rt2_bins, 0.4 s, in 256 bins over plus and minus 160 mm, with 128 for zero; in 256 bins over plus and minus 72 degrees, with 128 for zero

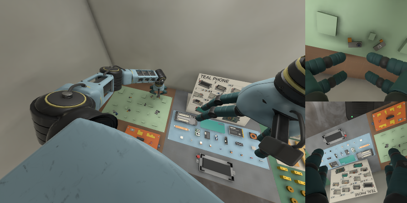R 280 -55 488, 0 0 -100, 0 100 0, 112, tips 19 -66 131, 19 66 131, -19 66 131, -19 -66 131. L 556 318 44, 13 9 -99, -56 83 0, 30, tips 19 23 109, 19 -23 109, -19 -23 109, -19 23 109. Base. Camera 111 42 718, 43 33 -84, 60 -80 0

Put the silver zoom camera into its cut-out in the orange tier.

0 128 128 128 128 128 128 0 128 128 128 128 128 128 128 128 128 128 128 128 129 128 128 128 127 129 186 128 128 128 128 128 128 128 128 128 128 128 128 128 128 128
